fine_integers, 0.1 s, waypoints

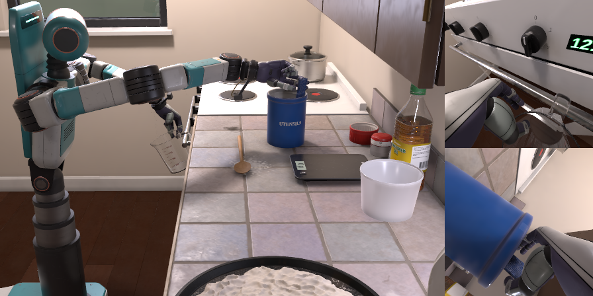R 833 -78 1099, 75 -64 -16, 64 77 -5, 54, tips 15 11 122, 23 80 123, 6 80 123, -8 30 73, -18 30 63. L 399 435 754, 15 -40 -90, -50 -82 28, 30, tips 15 -26 122, 23 -70 123, 6 -71 123, -8 -29 73, -18 -31 64. Camera 619 -1641 1519, -1 93 -37, 100 1 -1
83252,-7837,109881,5617,16719,-5545,5437,1485,1079,12164,2345,8043,12266,646,7989,12273,-844,2964,7290,-1763,3045,6345,39858,43478,75410,26712,-6858,3596,2979,1505,-2566,12178,2325,-6962,12320,644,-7128,12306,-825,-2937,7255,-1785,-3082,6400

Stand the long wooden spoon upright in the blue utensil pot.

83246,-7827,109891,5618,16719,-5548,5348,1491,1217,12169,2341,8115,12248,662,8074,12256,-862,3072,7547,-1760,3229,7004,39863,43470,75367,26712,-6839,3483,3442,1523,-2288,12217,2330,-7211,12340,644,-7261,12295,-872,-3080,7642,-1767,-3176,6892
